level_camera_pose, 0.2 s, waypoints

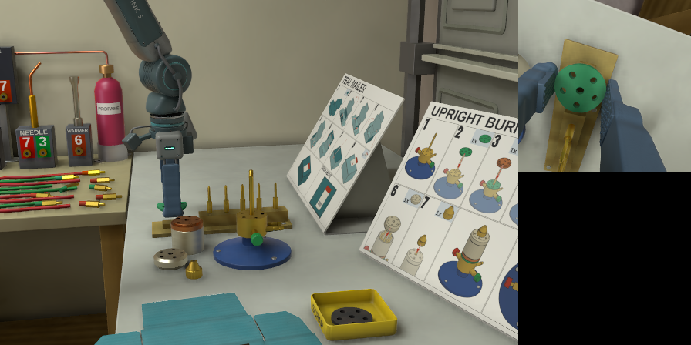R -172 380 1175, 0 100 3, -17 -3 99, 54. Base. Camera 427, 0 26 96, 100 1 0
R457595544500600503483497599054 B500500500

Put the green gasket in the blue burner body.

R459592543500600504483496599053
